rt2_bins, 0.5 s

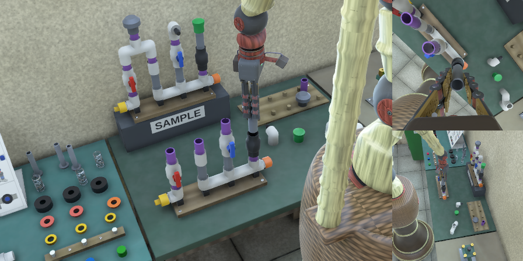R 437 131 279, 0 -1 -100, 79 -61 0, 24. Base. Camera -493 565 1087, 73 -21 -65, -34 -94 -9

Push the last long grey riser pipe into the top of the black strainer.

0 129 128 116 130 129 128 255 128 128 128
